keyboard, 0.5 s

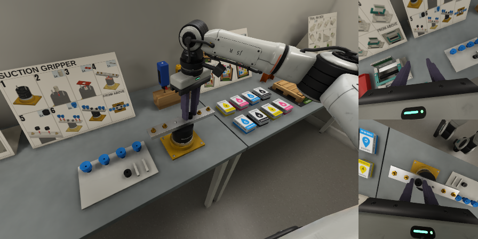R 37 375 424, 0 100 0, -75 0 -67, 31. L -513 311 144, -13 84 53, 97 0 24, 55. Base. Camera 522, 0 69 72, 100 0 0

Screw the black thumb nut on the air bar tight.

R> x14
